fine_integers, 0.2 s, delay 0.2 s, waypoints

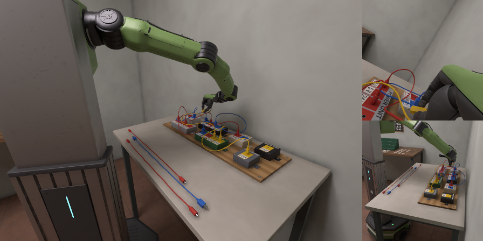R 328 -587 948, 37 23 -90, 86 28 42, 0, tips 16 36 124, 16 58 125, 7 44 65, -10 38 58. Base. Camera -634 -302 1258, 93 -13 -36, -15 -99 -2
32824,-58714,94800,16815,23694,6072,44,1576,3572,12406,1573,5846,12528,687,4386,6470,-991,3789,5844,0,0,0

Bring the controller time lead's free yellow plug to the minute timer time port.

32814,-58668,94835,16859,23654,6160,0,1714,5187,11842,1828,4246,11932,679,4382,6453,-993,3791,5836,0,0,-2300
